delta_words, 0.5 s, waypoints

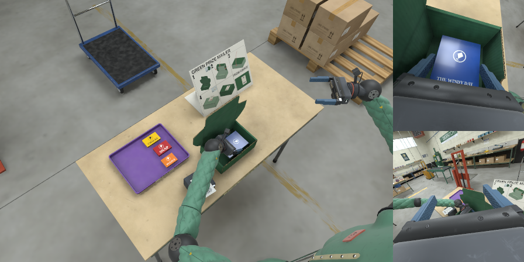R 511 869 765, -100 7 4, 4 5 100, 110. L 243 1348 789, 58 64 50, 65 0 -76, 104. Base. Camera 1393, 3 84 54, 100 -3 0

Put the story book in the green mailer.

R near 1 tipaway 0 L right 1 down 27 away 1 tipaway 0 open 6
